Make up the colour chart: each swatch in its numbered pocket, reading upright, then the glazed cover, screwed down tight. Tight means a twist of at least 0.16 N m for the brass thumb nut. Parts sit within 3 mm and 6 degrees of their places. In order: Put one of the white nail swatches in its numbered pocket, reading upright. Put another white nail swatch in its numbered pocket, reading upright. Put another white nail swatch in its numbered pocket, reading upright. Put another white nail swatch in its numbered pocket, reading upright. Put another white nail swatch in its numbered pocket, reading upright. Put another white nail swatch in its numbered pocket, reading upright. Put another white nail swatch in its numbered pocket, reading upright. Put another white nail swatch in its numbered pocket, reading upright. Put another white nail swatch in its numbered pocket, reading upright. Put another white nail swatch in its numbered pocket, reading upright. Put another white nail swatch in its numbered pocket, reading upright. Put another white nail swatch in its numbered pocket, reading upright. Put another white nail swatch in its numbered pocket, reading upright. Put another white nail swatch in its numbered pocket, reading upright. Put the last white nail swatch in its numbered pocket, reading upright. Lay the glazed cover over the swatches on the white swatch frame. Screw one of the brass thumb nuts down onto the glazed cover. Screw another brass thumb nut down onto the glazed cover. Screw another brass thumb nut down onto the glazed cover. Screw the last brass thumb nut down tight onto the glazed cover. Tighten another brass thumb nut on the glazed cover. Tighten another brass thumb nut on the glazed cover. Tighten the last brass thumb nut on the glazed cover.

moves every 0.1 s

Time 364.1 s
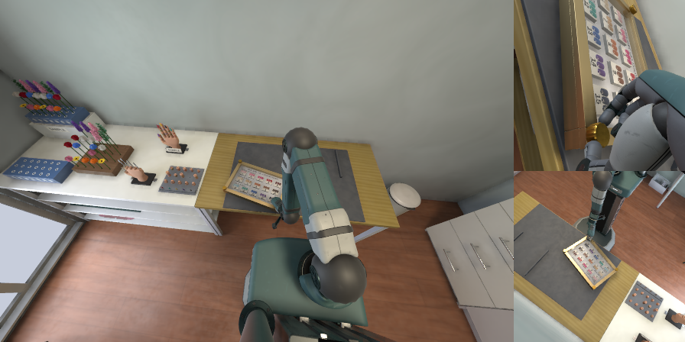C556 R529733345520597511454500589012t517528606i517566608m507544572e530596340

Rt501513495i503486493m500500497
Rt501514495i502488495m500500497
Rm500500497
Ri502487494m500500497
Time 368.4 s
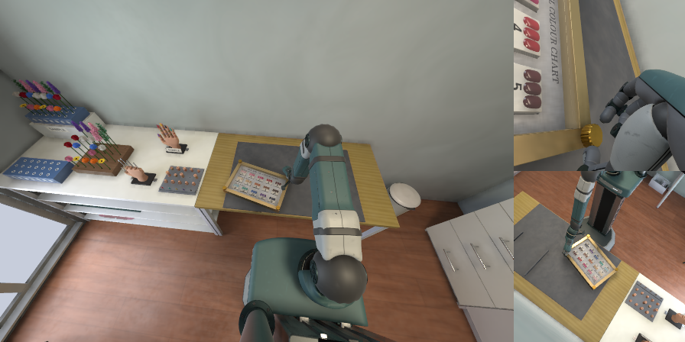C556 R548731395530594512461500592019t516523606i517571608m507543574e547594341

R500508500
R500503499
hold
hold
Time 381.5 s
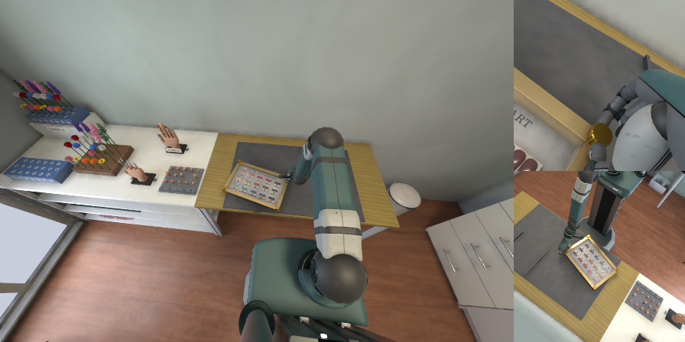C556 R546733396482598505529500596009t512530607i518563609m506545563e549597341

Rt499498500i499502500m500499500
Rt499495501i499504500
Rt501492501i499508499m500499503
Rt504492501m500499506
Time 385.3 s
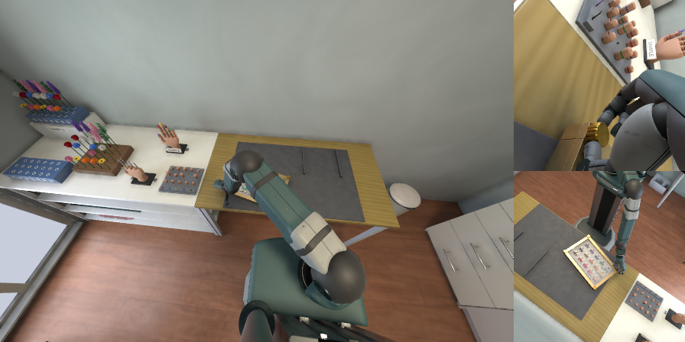C556 R448733376514594530410500544011t517527607i518563608m506544574e492602323

R501500501490514506500t501508496i502492495m500500497
R501500501487519508500t502515494i503487492
R501500500488520509500m500500497
R501499500489520510500m500500497
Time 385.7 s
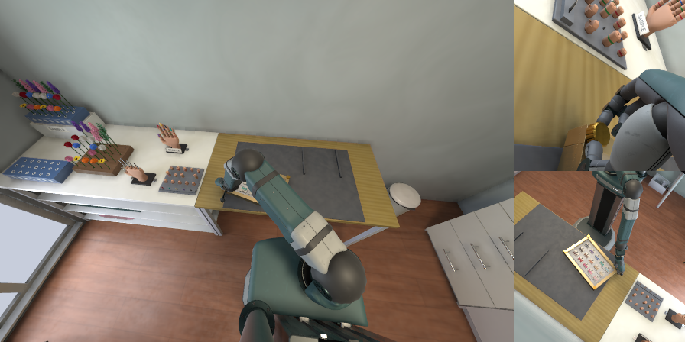C556 R448733375509599512423500564010t516529606i519563608m506544571e492602323

R500500500490520510500t503514494i502486492m500500497
R500500500491520511500m500500497
R501500500492520512500m500500497
R501500500492520513500
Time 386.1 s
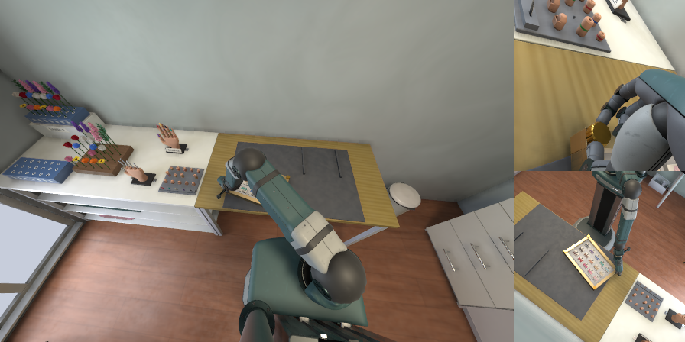C556 R447733374495600497444500583009t515529607i520563608m506544567e493602324

R500500500493519512500t504513493m500500497
R500500500496512508500
hold
Rt506513493m500501498
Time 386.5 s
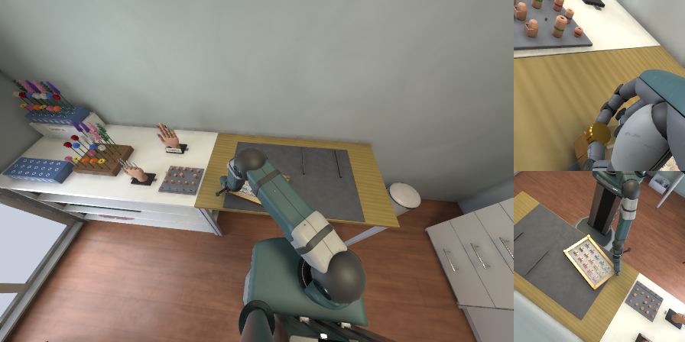C556 R447733374483598492459500591009t514530607i520563608m507544565e494602325

hold
Rt505510495i501489494
Rt502503498i500496498m500499501
Rt500499500i500501500
Rt499496500i500503500
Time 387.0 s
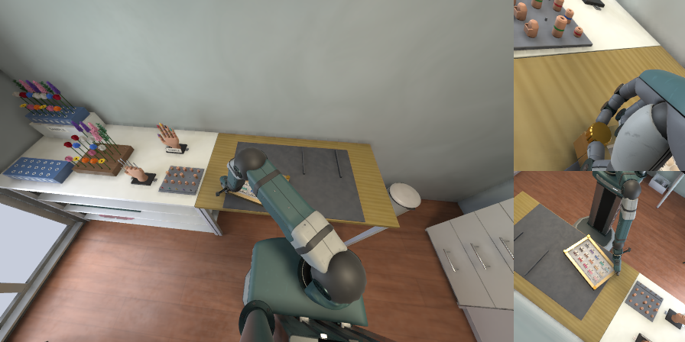C556 R447733374483598492459500591009t514530606i520563608m507544564e494602325

Rt499494501i500504500
Rt499496501
Rt500499500i499503500m500500502
R501500500t502501499m500500505
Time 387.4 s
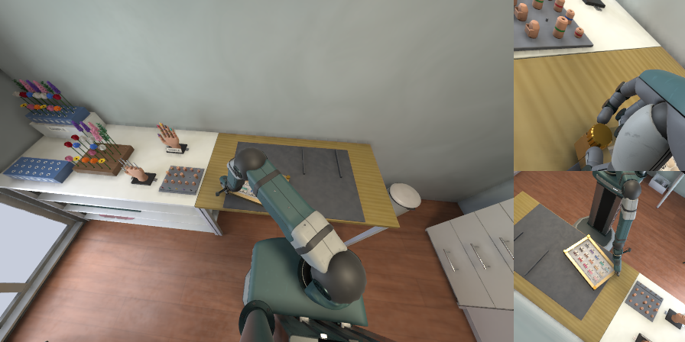C556 R447733374483598493459500591016t513525607i519567608m507544565e494602325

Ri499501500
Ri499500500m500500506
R500500500501498498500t502500500i499500500m500500505
R499500500506485490500i499500500
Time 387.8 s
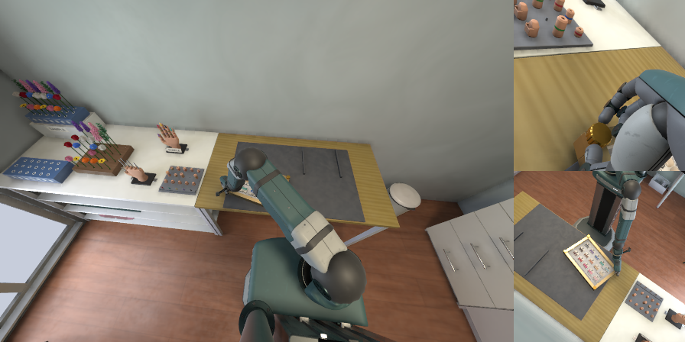C556 R447733374484598493458500591016t516526606i518568608m507543572e494602325

R498499500512470481500m500500502
R498499499518461477500m500500501
R499499499519462479500
R500499500513476487500m500500501
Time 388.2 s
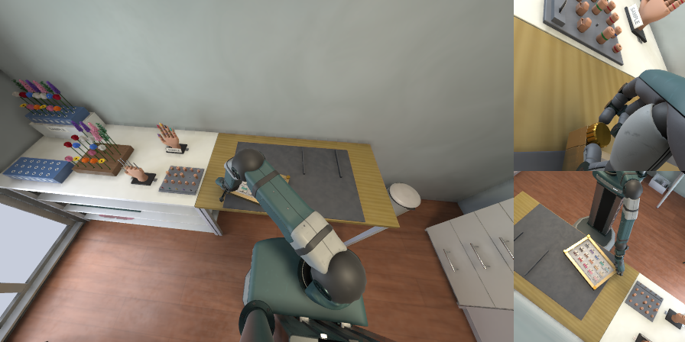C556 R448733375510599514421499562016t517525606i518568608m506543574e492601323

hold
R500500500
R500500499500500500500
hold
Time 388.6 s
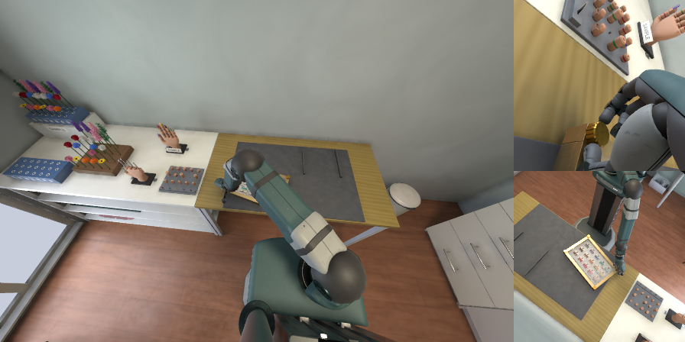C556 R448733375513597519416500555016t517525606i518568608m506543574e492601323

R500500500t501505500i500495500
R500500500
Ri501495500
R499500499t500498500i501495500
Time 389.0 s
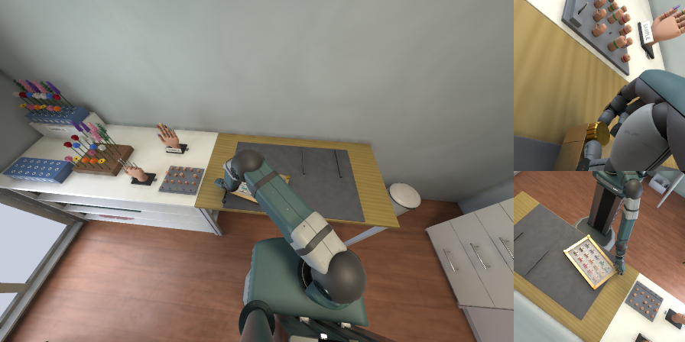C556 R448733375513597519416500555011t517528607i517564608m507543574e492601323

Rt500501499i500497499
Rt501508496i501492495m500500497
R501500500500501501500t501515493i502488492
R501500500496508504500t502515493i503486492m500500497
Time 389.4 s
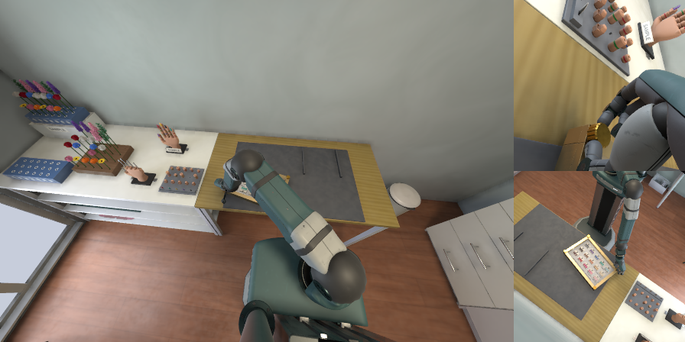C556 R448733375512597519417500555009t517529606i518563608m507544572e492602323

R501500501491515507500t502517493i503484492m500500497
R501500501489519509500i503484491m500500497
R501500501489520510500m500500497
R501500501490521511500t504516492m500500497
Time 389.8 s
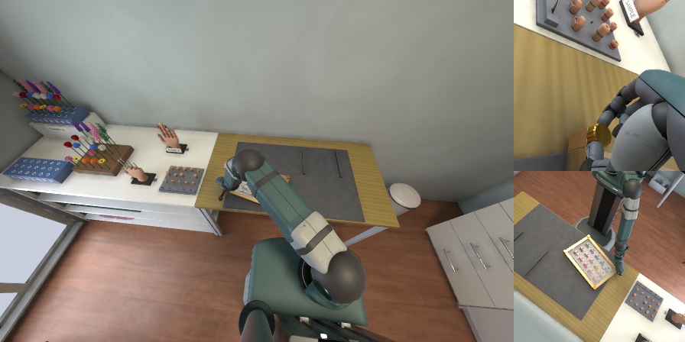C556 R447733375504600504432500573009t515529607i518563608m507544569e493601324

R501500500491521512500
R501500500492521513500m500500497
R501501500493519512500
R501501500496512508500t507516491m500500497
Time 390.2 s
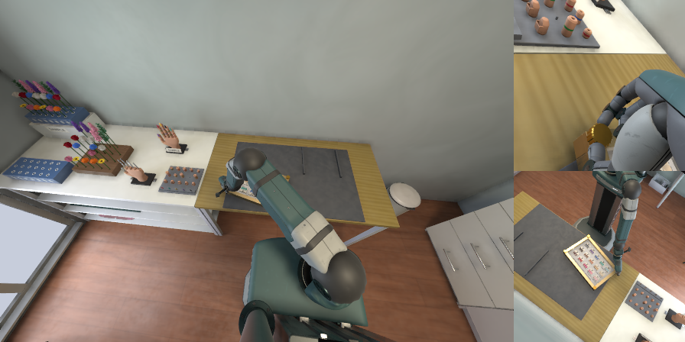C556 R447733374486599493455500589009t513529607i518563608m507544565e493602324

hold
hold
Rt506513494i502487494m500501499
Rt502504498i500495498m500501500
Rt500499500i500501500m500500501
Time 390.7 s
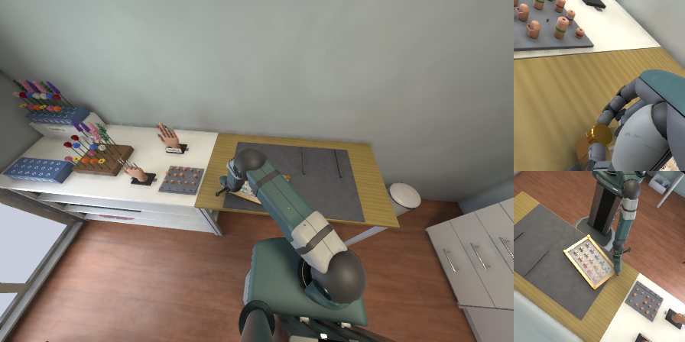C556 R447733374483598493459500591010t513530607i518564608m507544563e494602324

Rt500496501i500503500
Rt499495500i500504500
R501500501i500504500
R502500501
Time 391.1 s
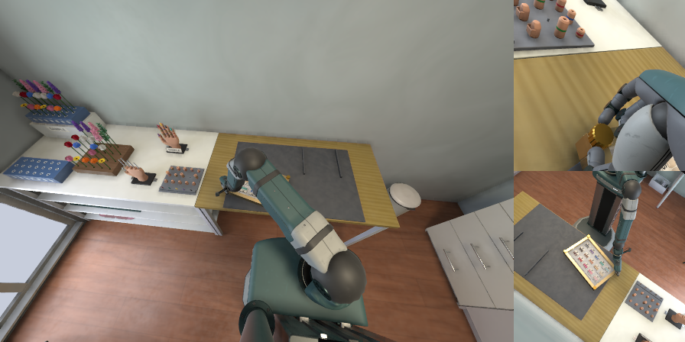C556 R447733374483598493459500591016t512525607i518568608m507544564e494602324

Rt500499500
Rt502500500m500499504
Rt504501500m500500506
R500500500501498499500i499500500m500500506
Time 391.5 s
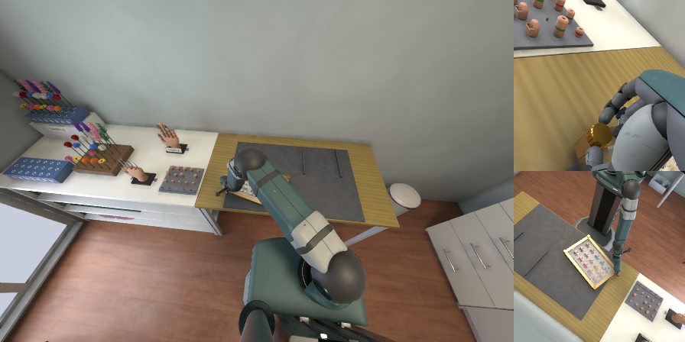C556 R447733374483598493459500591016t514525607i518569608m507543569e494602325

R500500500506485490500t503501500m500500506
R499499500512470481500
R498499500517462477500
R499499499519463480500i500500499
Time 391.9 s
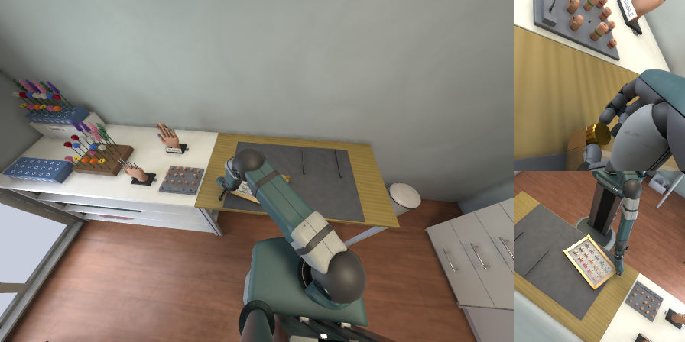C556 R448733375504600505430499572015t516525607i517568608m507543573e493602324

R499500499513476488500m500501501
R500500499506490495500
R500500500
hold
Rt501505500i501495501
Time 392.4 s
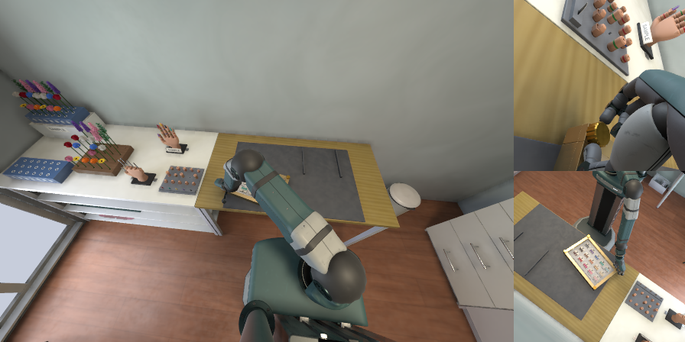C556 R448733375512597520416500555016t517526607i517568607m507544574e492602323

hold
hold
Rt500498499i500494499
Rt501503497i501494497m500500499
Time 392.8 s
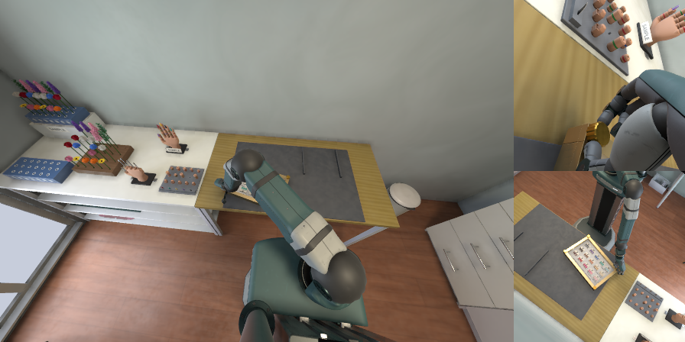C556 R448733375512597520416500555011t517527607i518563608m507544574e492602323

Rt501510495i502489494m500500497
R500500500t502517493i503486492
Rm500500497
Rt502517493i503484492m500500497
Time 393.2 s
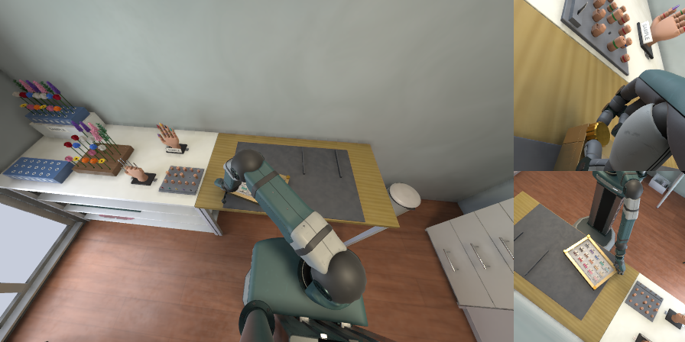C556 R448733375512597519417500555010t518529606i519563608m507544571e492602323

Rt501513495i502487494m500500497
R499500500499501500500t500513494m500500497
R499501499495507503500t500515492i499485491m500500497
R500500501491515507500t502517491i501484490m500500497
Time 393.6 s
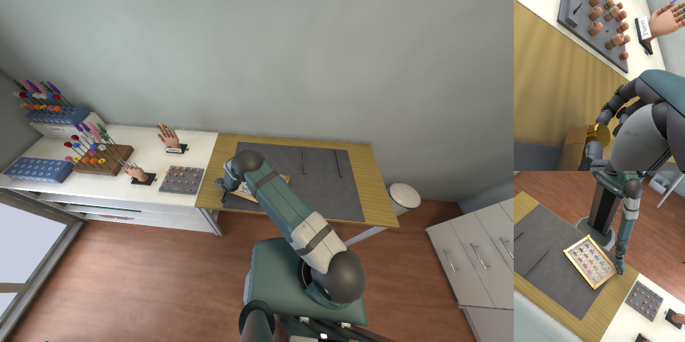C556 R448733375511598514420500560009t516529607i519563609m507544567e492601323

R501500501489519510500m500500497
R501500501490521511500m500500497
R501500501491521511500t505516492
R501500501491520512500
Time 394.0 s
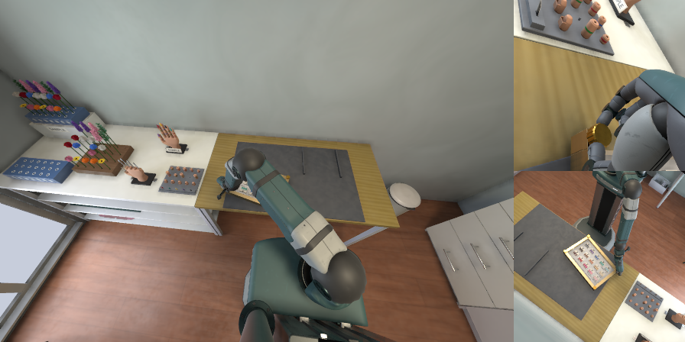C556 R447733374497600499440499580009t513530607i518563608m507544564e493602324

R501500501492521512500m500501499
R502501501493519512500
R502501501496513508500
Rt509516491
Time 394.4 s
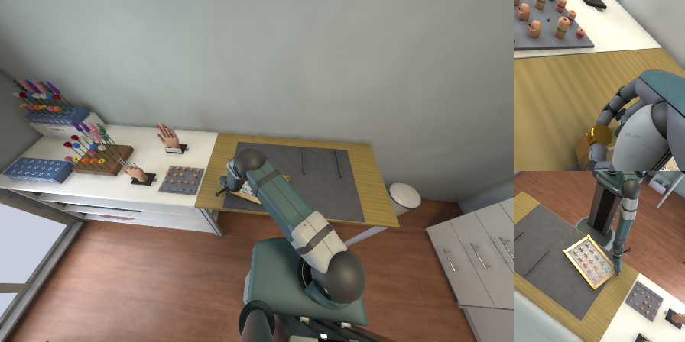C556 R447733374483598493459499591009t512530607i518563608m507545563e494602324

hold
hold
Rt505509496i501491496
Rt499500500i500499500
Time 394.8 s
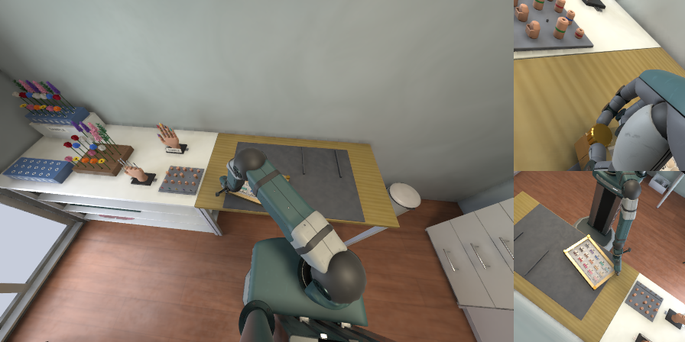C556 R447733374483598493459499591009t512530607i518563608m507545563e494602324

Rt500498500i500502500
Rt499495501i500504500
Rt501492501i499509499m500499503
Rt504492501i499507499m500499507
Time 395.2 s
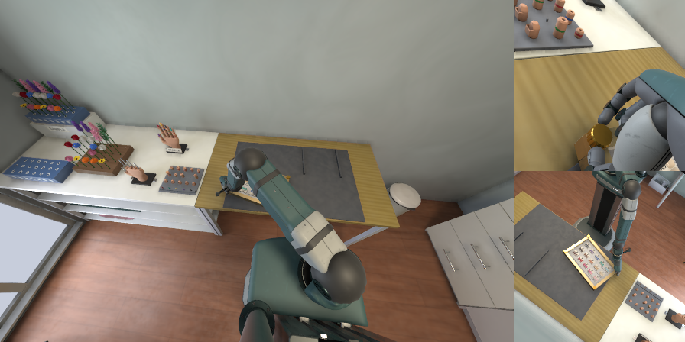C556 R447733375483598493459500591017t512524607i518569608m507544564e494602325

Rt506493500i499504499m500498507
Rt506496499m500499507
R501495501t504499499m500500505
R502485503501498499500t501503499i500499500
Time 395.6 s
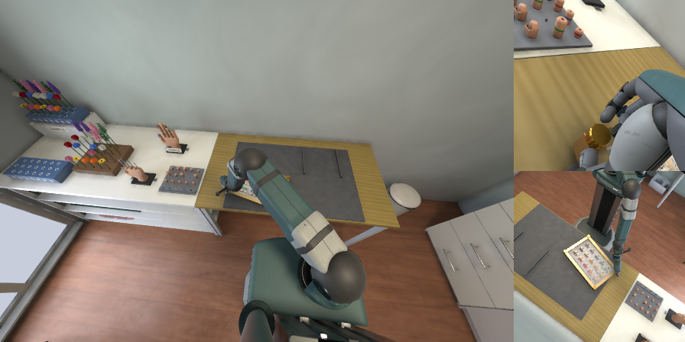C556 R448732375483598493459500591022t518520607i517571607m507543573e494602325

R508477509505492494500t499503500
R517475519510484488500t499503500
R526480530515476481500
R533490538519470476500
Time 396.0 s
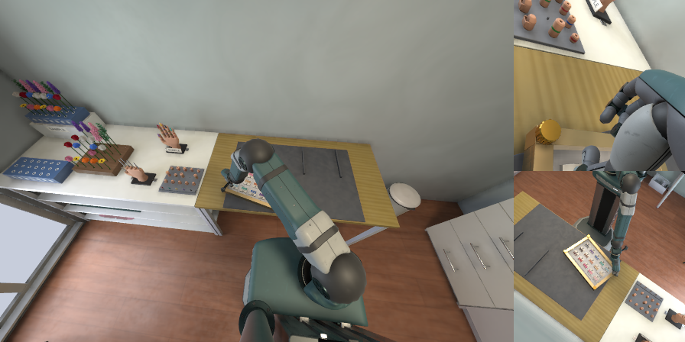C556 R456723384503600507437496577019t517523607i517570607m507544574e498594326

R531497535518472477500
R523500526514479482500
R514500516508487489500
R507500507
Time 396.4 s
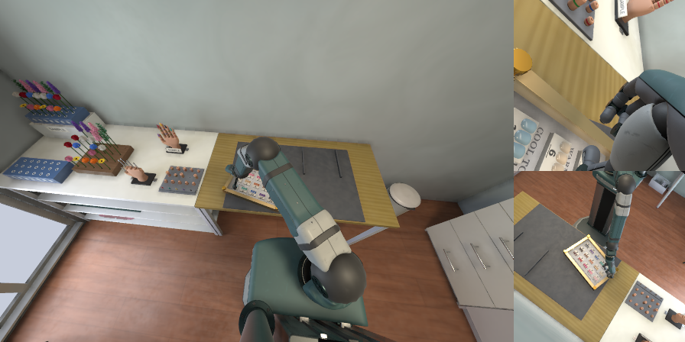C556 R464723395519594527418500557019t517523607i517570607m507544574e503596329

hold
hold
hold
B504500500
B516500500
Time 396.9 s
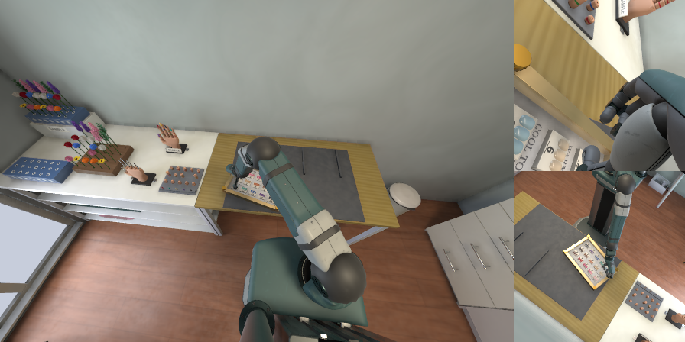C556 R465723395519594527418500557019t517523607i517570607m507544574e503596330

B532500500
B546500499
B554500499
B555500500
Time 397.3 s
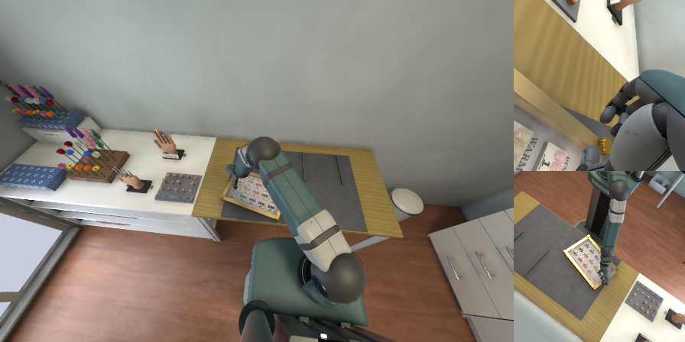C556 R465723395519594527418500557019t517523607i517570607m507544574e503596329

B549500500
B537500500
B521500500
hold
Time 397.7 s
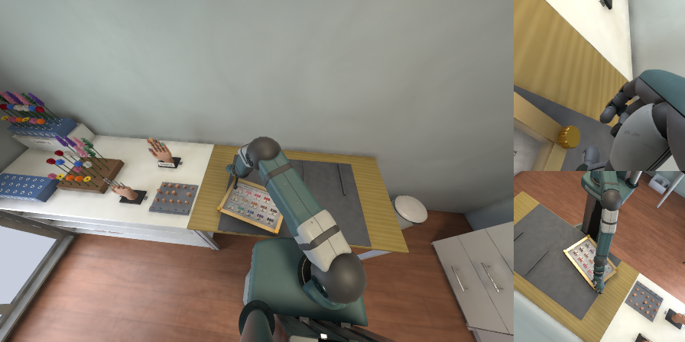C556 R464723394519594527418500557019t517523607i517570607m507544574e503596328

hold
hold
hold
hold
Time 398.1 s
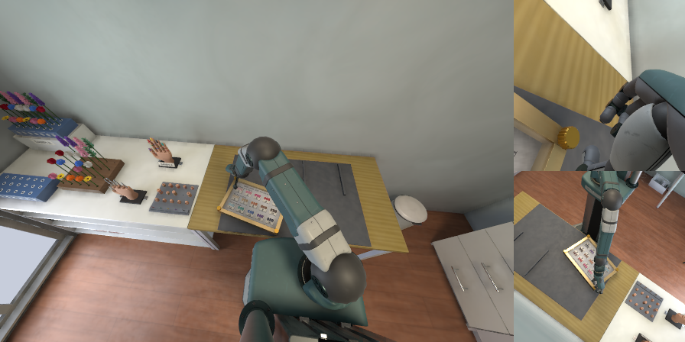C556 R465723395519594527418500557019t517523607i517570607m507544574e503596329

hold
R500500499
R500504499
R500510499
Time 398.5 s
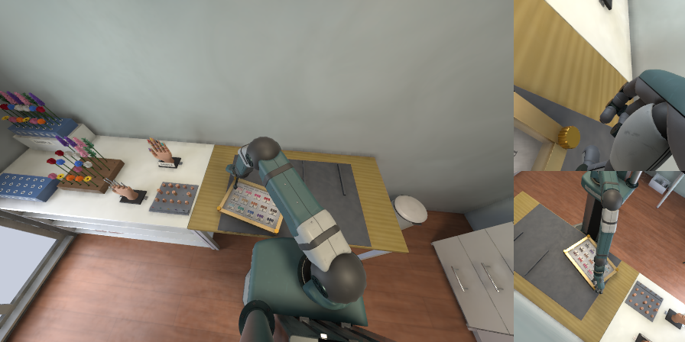C556 R465723395519594527418500557019t517523607i517570607m507544574e503596329

R500517499
R500522499
R500520499
R500514499
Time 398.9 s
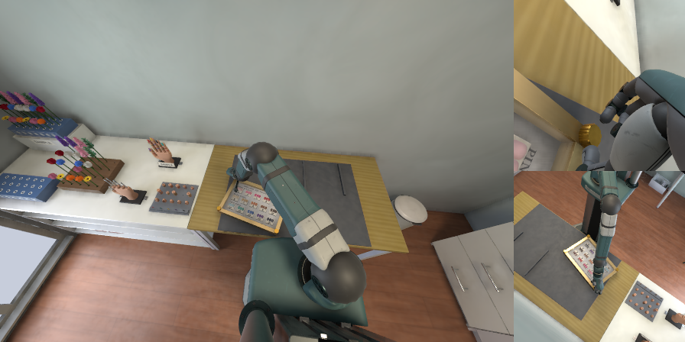C556 R464731394519594527418500557019t517523607i517570607m507544574e502603330

R500507499
hold
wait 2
R501500500t500504500i500495500
hold
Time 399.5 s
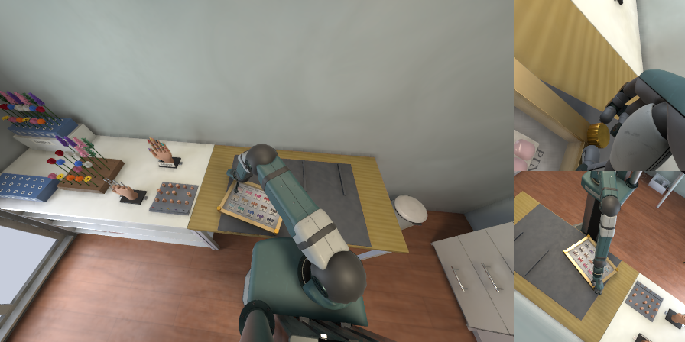C556 R464733394519594527418500557018t517524607i517569607m507544574e502604331

Ri500495500
Rt500503500i500495500
Ri500495500
R500500501499501501500t500498500i500499500
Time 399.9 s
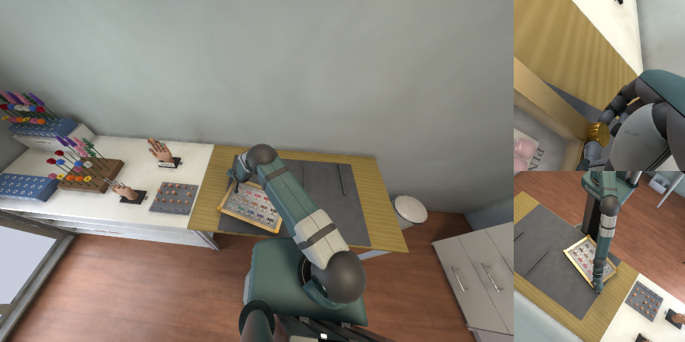C556 R465733394519594527418500557011t517528607i518564608m507544574e502604331

R501500501495507504500t500503498i501495498m500500499
R501500500491514508500t501510495i502490494m500500497
R501500500489518510500t501515493i503486492
R501500500489520511500m500500497
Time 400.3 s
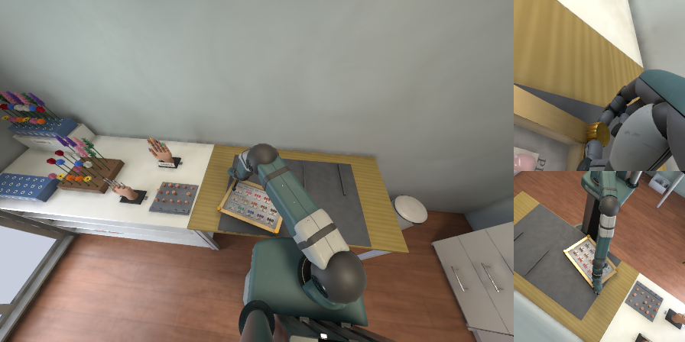C556 R465733394514598515428500570009t517529606i518563607m507544571e503604331

R501500500491520512500t502515494i503484492m500500497
R500500500492520512500t503515493m500500497
R500500500492520512500m500500497
R500500500493520513500t504515492m500500497
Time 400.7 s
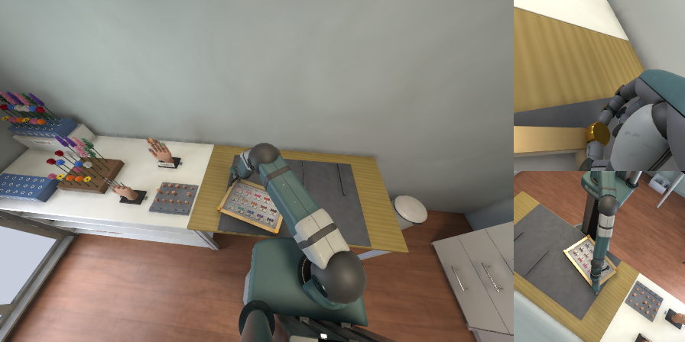C556 R464733394499600500451500587009t515529607i519563608m507544568e504604332

R500501500494520513500
R500501500495518513500m500500497
R500500500497512509500
hold
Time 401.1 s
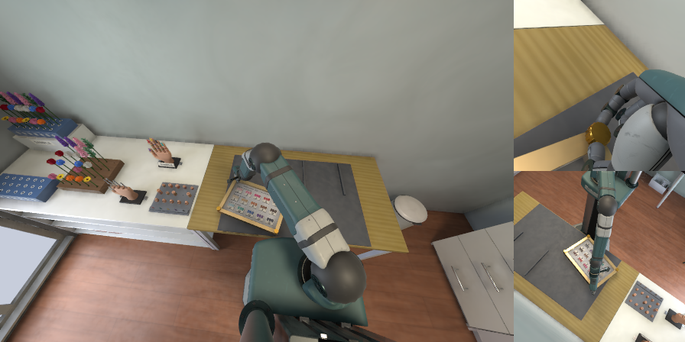C556 R464733393482598495473500596009t514530607i519563608m507544564e504605332

Rt507515492m500501498
hold
Rt505512495i501487494m500501499
Rt502504498i500495498m500500501
Rt500499500i500501500m500499501
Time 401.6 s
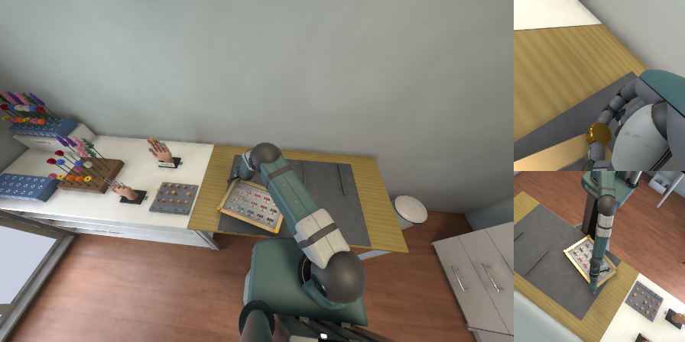C556 R464733393482598495474500597010t513529607i518563608m507545563e505605332

Rt500497500i501503500m500499501
Rt499494501i500505500
Ri500504500
Rt500498500i500503500m500500501
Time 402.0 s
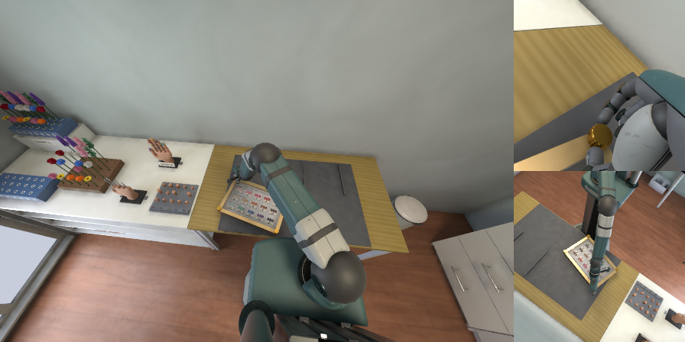C556 R464733393482598495474500597017t513524607i519568608m507544564e505605332

R501500500500500500500
Rt501500499
Rt502501499i499500499m500499503
R500500500501497498500m500499505
R499500500504484489500t503501500m500500506
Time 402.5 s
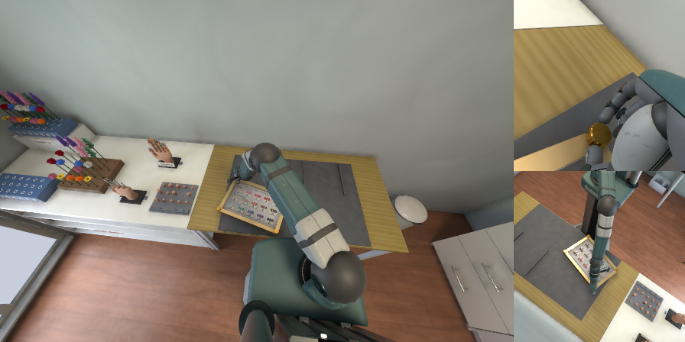C556 R464733393484599495471500596016t515525606i518568608m507543568e505605332

R499500500509470480500t502500500i499500500m500501506
R499499500514462475500t502500500
R499499500516462477500m499500503
R499500499511476485500
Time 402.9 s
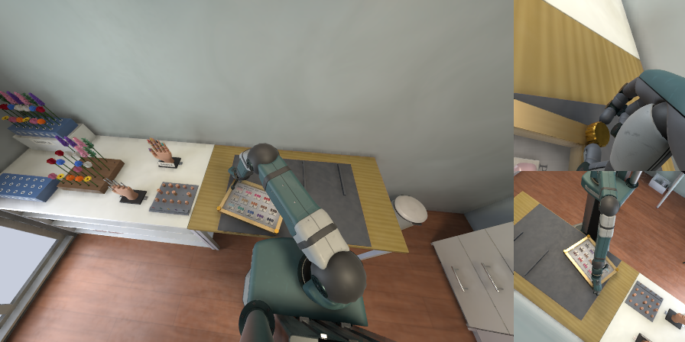C556 R465733394514598515428500570016t517525606i517569608m506543573e503604331

R500500499504490494500
hold
hold
R499500500t501505500i501495500
hold
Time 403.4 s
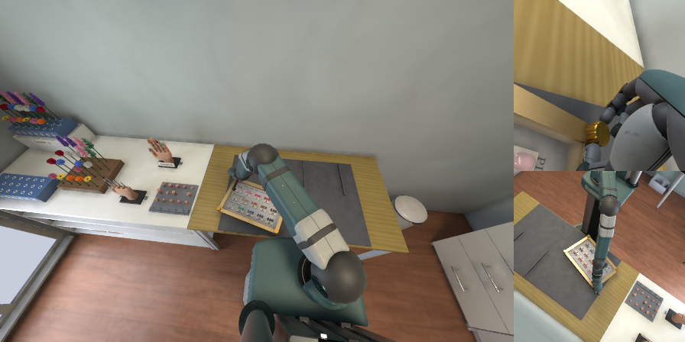C556 R465733394516597517426501567015t517526606i517568608m506543574e503604331

Ri500495500
Rt500498500i500495500
Rt500500499i500498499
R500500501500501501500t500507497i501492496m500500498
